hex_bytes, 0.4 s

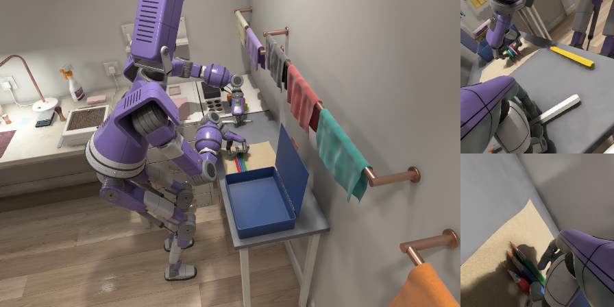R -21 1024 1159, 11 90 -43, 99 -4 16, 13, tips 17 27 107, 17 65 108, 7 44 74, -10 41 65. L -32 1041 1451, 0 100 0, -2 0 100, 2, tips 17 -34 106, 19 -57 107, 6 -45 62, -10 -43 56. Base. Camera 1757, -4 65 76, 100 6 0

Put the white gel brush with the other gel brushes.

76C81D75780781E7FFE1D7F78218058008008008008008008008008008007EC7747FF7FE7D6FFF800800800800800800800800800800800800800800800
